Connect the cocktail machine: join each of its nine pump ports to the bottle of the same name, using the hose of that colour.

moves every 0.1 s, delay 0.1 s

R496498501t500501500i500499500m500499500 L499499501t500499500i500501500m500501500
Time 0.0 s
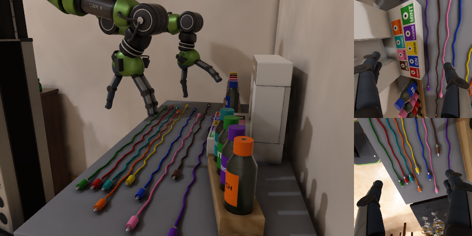C516 R469543431500600500589500455126t500425646i512574647m488574647e408457452 L524542507543588478422548539126t500575645i512426647m488426647e436483551

R493503494500500499500t500509500i500491500m500491500 L496502506t500491500i500509500m500509500
R489508487499501497500t500512500i500488500m500488500 L493506515t500488500i500512500m500512500
R488508487t500511500i500489500m500489500 L492507518t500489500i500511500m500511500
Rt500510499i500490499m500490499 L493505515t500489500i500511500m500511500
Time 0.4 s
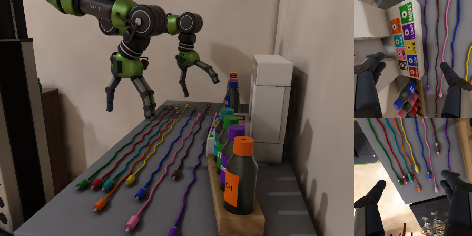C516 R468544430501600500589499455116t500433646i512566647m488566647e408456451 L523543508543588478422548540117t500568646i512434647m488434647e435484552

Rt500511500i500489500m500489500 L496501508501500499500t500489500i500511500m500511500
R496499500t500511500i500489500m500489500 Lt500489500i500511500m500511500
Rt500512500i500488500m500488500 Lt500489500i500511500m500511500
Rt500511500i500489500m500489500 L499500500500500500500t500489500i500511500m500511500
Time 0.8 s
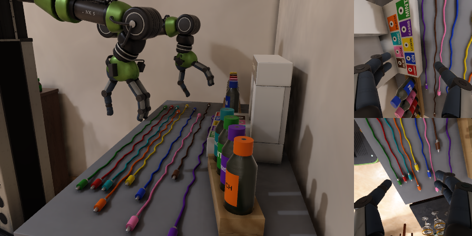C516 R466546427502600499589498454087t500447646i512551647m488551647e404462451 L522544512543588479422548540088t500553646i512448647m488448647e433486554

Rt500511500i500489500m500489500 Lt500489500i500511500m500511500
Rt500511500i500488500m500488500 Lt500489500i500511500m500511500
Rt500512500i500488500m500488500 Lt500489500i500512500m500512500
Rt500512500i500488500m500488500 Lt500488500i500512500m500512500
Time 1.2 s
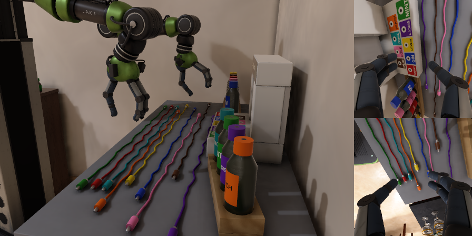C516 R467546427502600499589498454064t500459646i512540647m488540647e404462451 L522545511543588479422548540065t500542646i512459647m488459647e433486554

Rt500512500i500488500m500488500 Lt500488500i500512500m500512500
Rt500513500i500488500m500488500 L499499501t500487500i500513500m500513500
Rt500505499i500496499m500496499 Lt500497499i500502499m500502499
Rt500517494i500487496m500487496 Lt500488497i500509498m500509498
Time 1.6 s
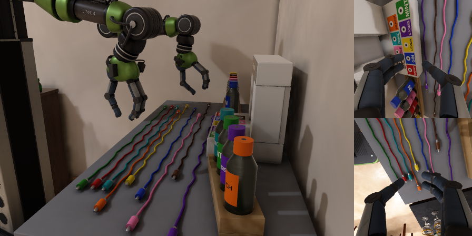C516 R467546427502600499589498454035t500473646i512526647m488526647e404462451 L522545511543588479422548540037t500527646i512473647m488473647e433486554

Rt500503499i500497499m500497499 Lt500495500i500505500m500505500
Rt500515495i500488497m500488497 Lt500489497i500509498m500509498
Rt500496503i500501502m500501502 Lt500479491i500517494m500517494
R497499500t500507498i500494499m500494499 L498499502t500497499i500503499m500503499
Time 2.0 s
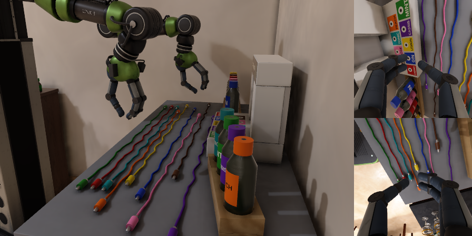C516 R467546427502600499589498454017t500484643i512518645m488518645e404462451 L522545512543588479422548540021t500519645i512480646m488480646e433486554

R494503494500500498500t500493503i500504502m500504502 L496503508t500507503i500496502m500496502
R491508486499501496500 L493507517501501500500
R486515477498501493500 L490512526
R482520470497502491500 L486515533501501499500
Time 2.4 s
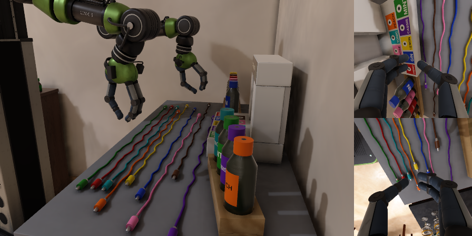C516 R466547426504600499589497454017t500483644i512517646m488517646e403463450 L521546513543588479422548540017t500517644i512483646m488483646e432487555

R477524464496502490500 L484517537501501499500
R471527459495502489500 L482518540502500499500
R464529456495502489500 L480518541
R457530455495502490500 L479518541502500500500
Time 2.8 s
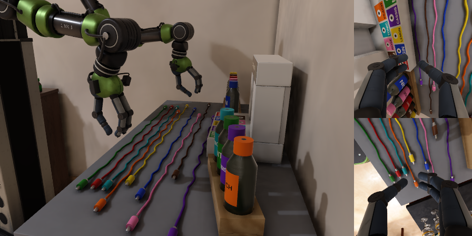C516 R460555414514599495587485453021t500480645i512519646m488519646e394473448 L517551525543588480423548541022t500520645i512481646m488481646e426493561

R449528457495502491500 L477517541502501500500
R443526460495502492500 L476516540502501500500
R438524466495502494500 L474515540502501500500
R434522471495502495500 L472514540502501500500
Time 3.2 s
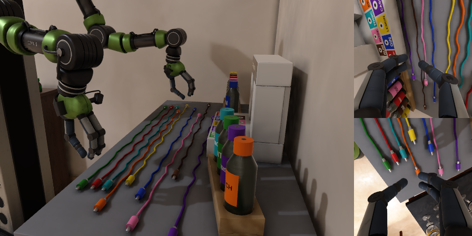C516 R447563402523597491584476452021t500480645i512519646m488519646e379485446 L511556536543588481423547543022t500520645i512481646m488481646e418498567

R431519476495502496500 L471513539502501500500
R429517481495502496500 L470512538502501501500
R427514486 L469511537
R426511491496501498500 L467510537502500501500
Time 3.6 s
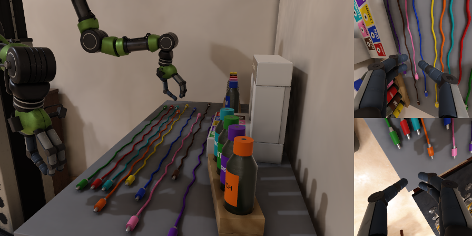C516 R425570392528595485581468451021t500480645i512519646m488519646e363496450 L501561549543589482423546545022t500520645i512481646m488481646e408502572

R425508496496502499500 L466509535502500501500
R424505501496502499500 L465508535503500501500
R424502506496502499500 L464506533503501501500
R425500510496502499500 L463505533
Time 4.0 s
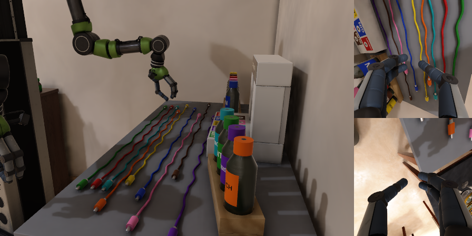C516 R405572390530594482580465451021t500480645i512519646m488519646e348503458 L493563559542589484423544546022t500520645i512481646m488481646e398505576

R426496515495502500500 L461504531502501501500
R427493520495502501500 L460503531502500501500
R429489525496503501500 L459502529502500502500
R431487528496503501500 L459501528502500502500
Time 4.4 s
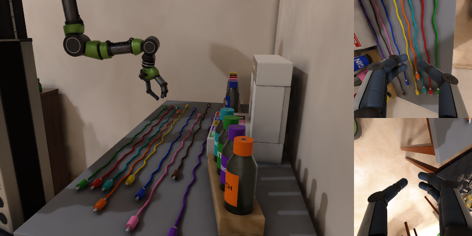C516 R379571394530592476579462452021t500480645i512519646m488519646e335507472 L480565570541590486423542547022t500520645i512481646m488481646e386507579

R438486529 L462500525502501502500
R446485527497502501500 L465499522
R457487523497501502500 L471498517
R467489519 L478499512501500501500
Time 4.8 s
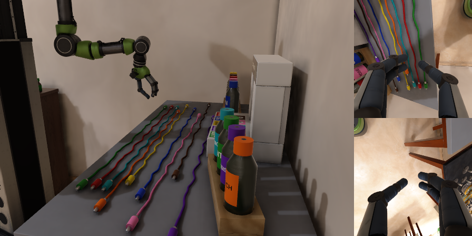C516 R362568402529592473578461451021t500480645i512519646m488519646e327507488 L469565577539591487422540549022t500520645i512481646m488481646e375507580

R479493512498501501500 L486499508
R489496507
hold
hold
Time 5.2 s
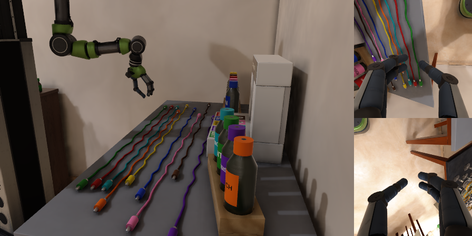C516 R354565406528591471578461451021t500480645i512519646m488519646e325506496 L464565580538592487422539549022t500520645i512481646m488481646e370507580

hold
hold
hold
R499499501
L498499501
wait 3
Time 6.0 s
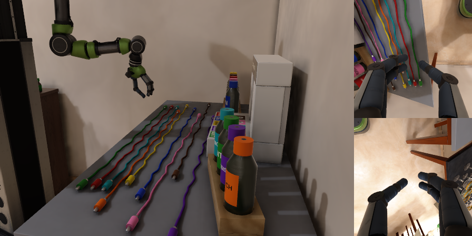C516 R354565407528591470578461451021t500480645i512519646m488519646e324506496 L463565580538592488422539549022t500520645i512481646m488481646e370507580

hold
B502500501
B509502505
R499500500 L500500500 B519504511
B529506518
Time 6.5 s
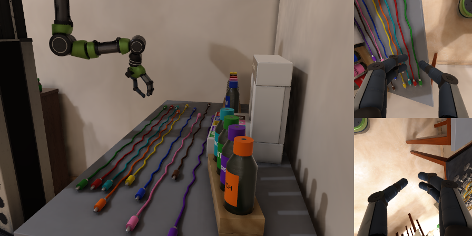C516 R355565407528591470578460451021t500480645i512519646m488519646e326506496 L464565580538592488422539549022t500520645i512481646m488481646e370507579

B539507523
B547509528
B554511532
B558512535
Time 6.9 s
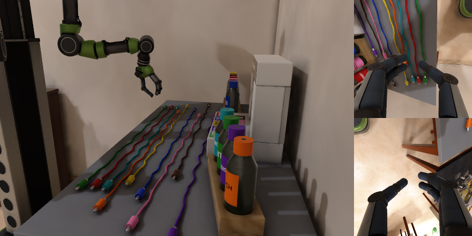C516 R378565404530591472581460456021t500480645i512519646m488519646e343506491 L475565584539592490419539544022t500520645i512481646m488481646e383507577

B562513537
B563513539
B564514539
B562513538
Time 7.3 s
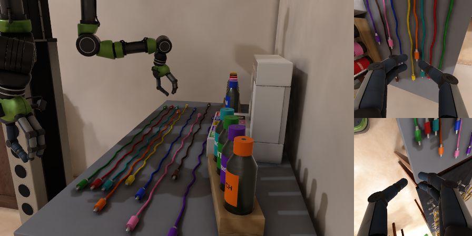C516 R417565403532591476585461465021t500480645i512519646m488519646e373506486 L495565592540592494415539535022t500520645i512481646m488481646e403507576

B559512535
B553511532
R497499501500500500500 B547510528
B539508524
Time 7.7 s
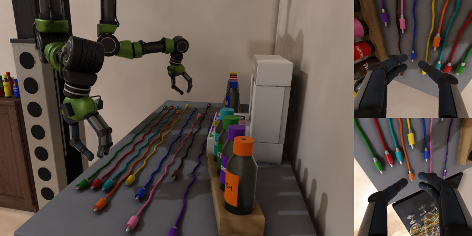C516 R455565406534592479588461474021t500480645i512519646m488519646e402506484 L514565602540592498412539526022t500520645i512481646m488481646e423507577

B531506519
B521504513
B510502506
hold
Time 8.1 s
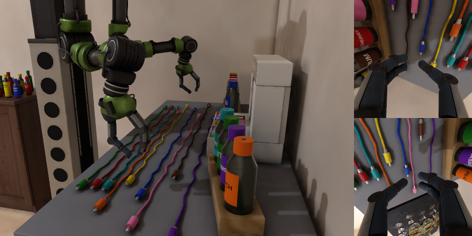C516 R475565409535592481590461479021t500480645i512519646m488519646e418506485 L523565609540592501410539521022t500520645i512481646m488481646e434507578

hold
hold
hold
hold
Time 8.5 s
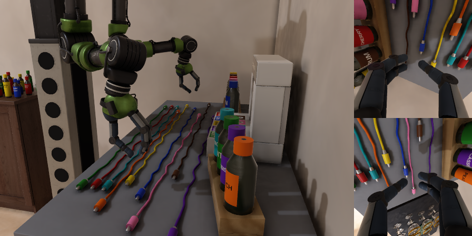C516 R475565409536591481590461479021t500480645i512519646m488519646e419506485 L522565609540592501410539521022t500520645i512481646m488481646e434507578

R502500500
hold
hold
hold
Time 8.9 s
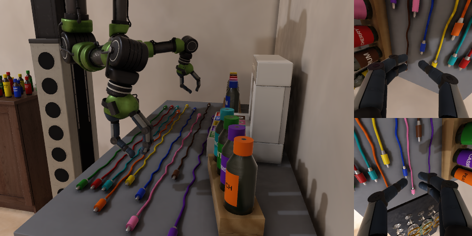C516 R476565409535592481590461479021t500480645i512519646m488519646e419506484 L523565609540592501410539521022t500520645i512481646m488481646e434507578

hold
hold
hold
hold
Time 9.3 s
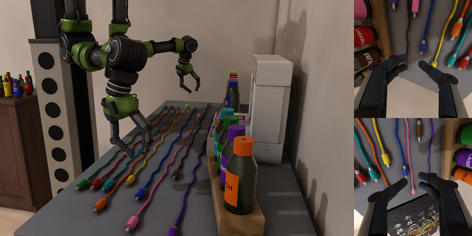C516 R476565409536592481590461479021t500480645i512519646m488519646e419506484 L523565609540592501410539521022t500520645i512481646m488481646e434507578

hold
R500505489500500502500 L501504491500500501500
R501511478501500505500 L503509482500500502500
R502518466502500508500 L505515471501501503500
